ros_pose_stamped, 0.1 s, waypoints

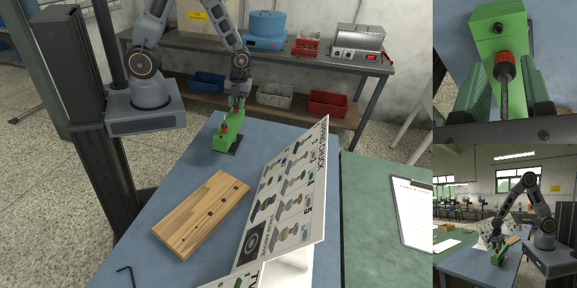R 389 -76 149, -1 0 -100, 82 -57 -1, 33. Base. Camera 80 -898 645, 21 75 -63, 97 -26 1
pose: {position: {x: 0.3890, y: -0.0763, z: 0.1490}, orientation: {x: -0.887, y: -0.461, z: 0.002, w: 0.003}}
gripper: {position: 0.0329}
base: {forward: 0.0000, left: 0.0000, turn_left: 0.000}

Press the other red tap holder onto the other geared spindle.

pose: {position: {x: 0.3886, y: -0.0767, z: 0.1709}, orientation: {x: -0.889, y: -0.458, z: 0.002, w: 0.003}}
